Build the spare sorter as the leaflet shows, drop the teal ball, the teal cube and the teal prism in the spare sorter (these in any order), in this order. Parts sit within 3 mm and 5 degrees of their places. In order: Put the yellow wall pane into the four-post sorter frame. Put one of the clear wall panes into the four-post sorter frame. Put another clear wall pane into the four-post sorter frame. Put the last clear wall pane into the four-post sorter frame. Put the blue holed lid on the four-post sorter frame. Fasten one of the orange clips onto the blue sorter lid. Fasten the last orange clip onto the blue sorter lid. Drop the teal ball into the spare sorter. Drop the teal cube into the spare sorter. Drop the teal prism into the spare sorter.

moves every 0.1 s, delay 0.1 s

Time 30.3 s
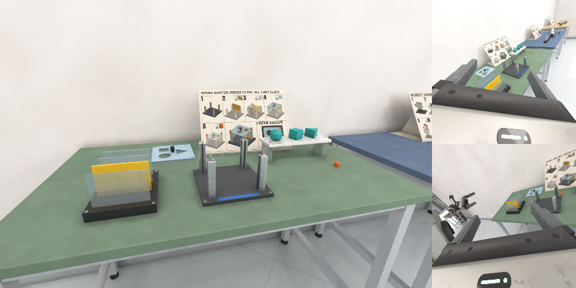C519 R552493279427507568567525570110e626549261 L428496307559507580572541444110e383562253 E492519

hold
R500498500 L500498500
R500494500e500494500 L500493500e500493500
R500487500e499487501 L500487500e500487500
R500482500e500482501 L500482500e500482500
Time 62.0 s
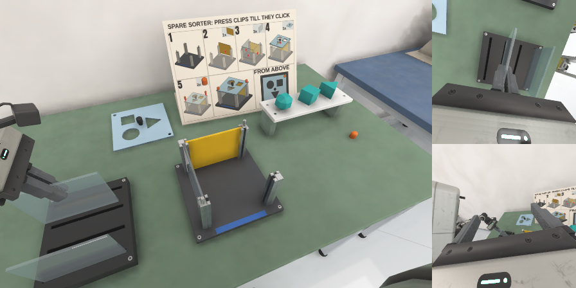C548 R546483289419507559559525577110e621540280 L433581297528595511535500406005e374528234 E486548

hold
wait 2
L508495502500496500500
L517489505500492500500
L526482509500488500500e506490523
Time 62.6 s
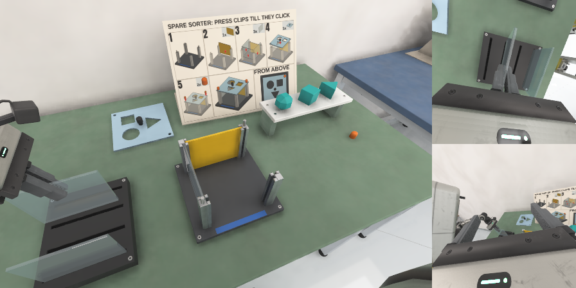C548 R546483289419507559559525577110e622539280 L435580298527595512539500408005e375527237 E486548

L532478511500485500500
L536476511500483500500
L537476512500482500500
L537478512500482500500
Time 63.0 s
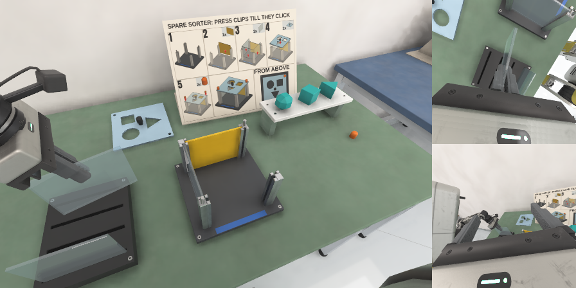C548 R546483289419507559559525577110e622539280 L448572302524596517557500418005e378523248 E486548

L537481512500482500500
L537483512501481499500e526480535
L537485511501481499500
L537488511500482500500
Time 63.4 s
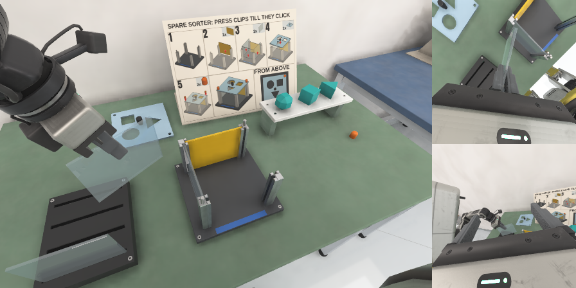C548 R546482289420507559559525577110e622539280 L464563307518596523577500437005e388515265 E486548

L537490511500482500500
L536491511500482499500
L536493511500482499500
L537495511500482500500
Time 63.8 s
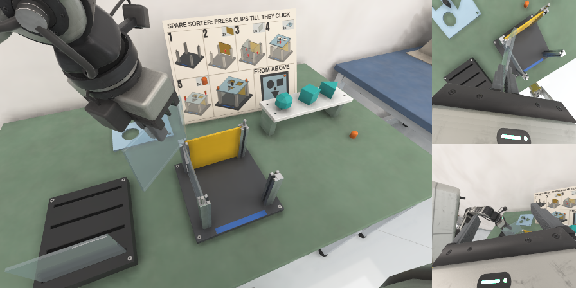C548 R546482289420507559559525577110e622539280 L480558312511596527592500460005e404508279 E486548

L537496511500482500500
L536497511501482500500
L536499511501482500500
L537500511500482500500
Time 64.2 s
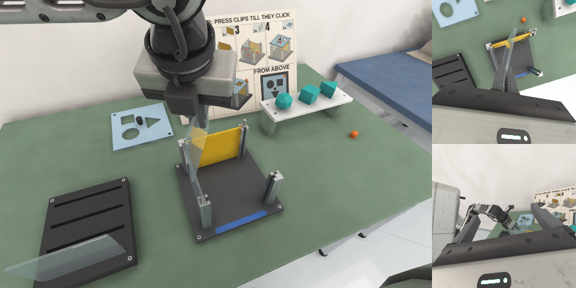C548 R546482289420507559559525577110e622539280 L497556317503596529599501487005e424503288 E486548

L537501510500482499500
L536501510501482499500
L535501510501483500500
L532503509500485500500
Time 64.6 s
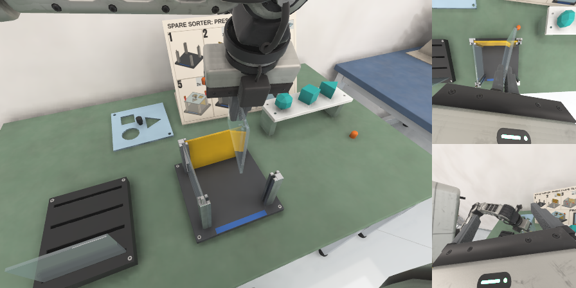C548 R546482289420507559559525577110e622539280 L513557322495596529599500516005e445502291 E486548

L526505507500488500500
L516509504501493499500
L507512502501497499500
L501508501500499500500
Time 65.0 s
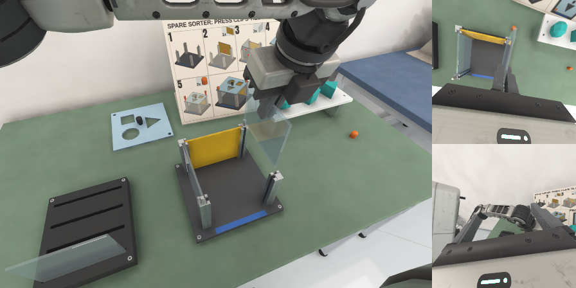C548 R546482289419507559559525577110e622539280 L525560325490595528594500534005e461505291 E486548

hold
L500500500
hold
hold
L500504500
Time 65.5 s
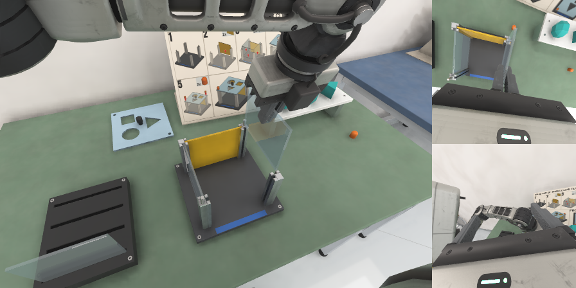C548 R546482289419507559559525577110e622539280 L525561325489595528594500534005e461505291 E486548

L500509500500499500500
L500512500
L500515499
L500522499
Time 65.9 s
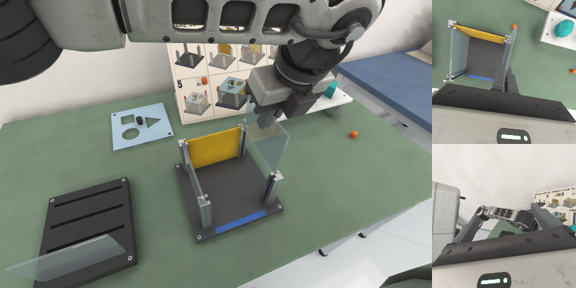C548 R546482289419507559559525577110e622539280 L525567325489595528594500535005e461508292 E486548

L500530500
L500533500
L500533500
L500531500
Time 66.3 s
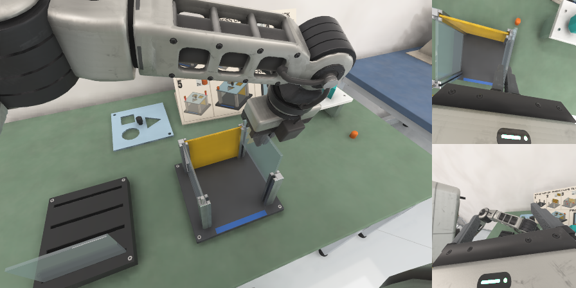C548 R546482289419507559559525577110e622539280 L525581325489595528594501535005e462515293 E486548

L500528500
L500521500
L500514500
L499507500
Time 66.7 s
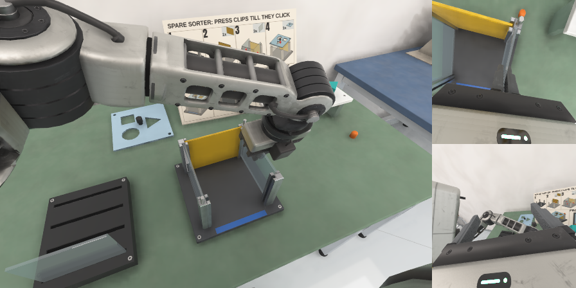C548 R546482289419507559559525577110e622539280 L525591325489595528594500535005e463520293 E486548

hold
hold
L500501500499500500521
hold
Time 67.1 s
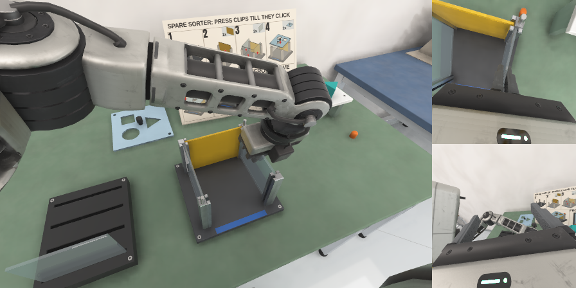C548 R546482289419507559559525577110e622539280 L525591325489595528594500535009e463520294 E486548

hold
hold
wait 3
L500490500
L500479500
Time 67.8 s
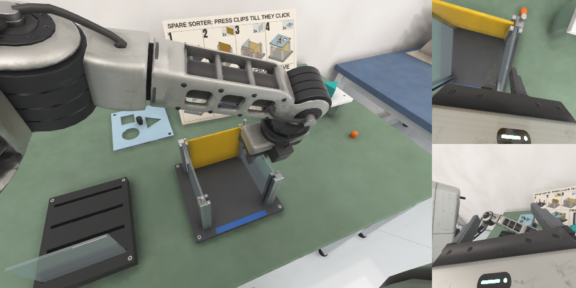C548 R546482289419507559559525577110e622539280 L525591325489596527594500535026e463520294 E486548

L498473500
L495471500
L485475501501500500500
L474480503
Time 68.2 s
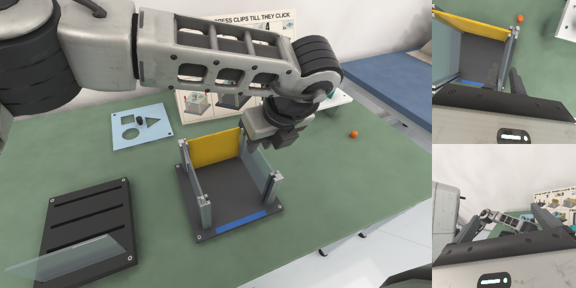C548 R546482289419507559559525577110e622539280 L523579325490596528594500535026e458513293 E486548

L463481504500501500500
L456481505500501500500e457483497
L453482505
L452482505501501500500
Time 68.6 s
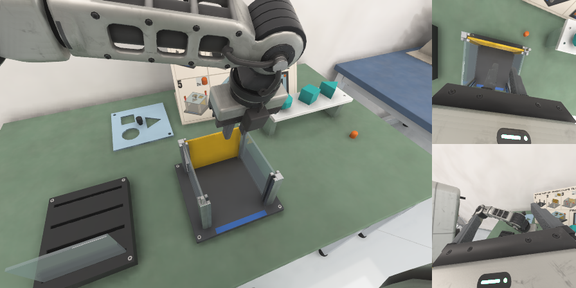C548 R546482289419507559558525577110e622539280 L509571327490595529594499534026e445507293 E486548

L452483505
L452483505
L453483505500501501500
L453483505
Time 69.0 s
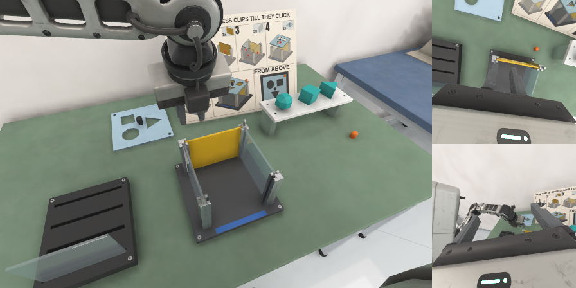C548 R546482289419507559558525577110e622539280 L485563329491595530594499533026e421503286 E486548

L453483504
L452483505501501500500
L452483505
L452484505
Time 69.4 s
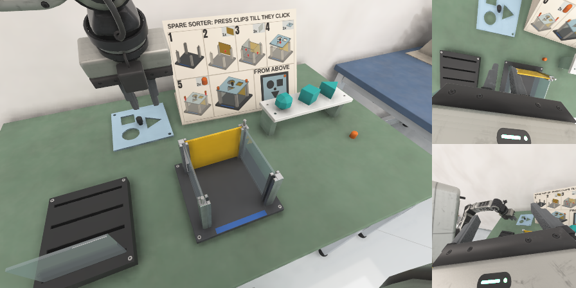C548 R546482289419507559558525577110e622539280 L466556331491595531595499532026e408502279 E486548

L452484505500500501500
L452484505501501501500e476499475
L453483505501501500500e479499476
L453484505e481502478
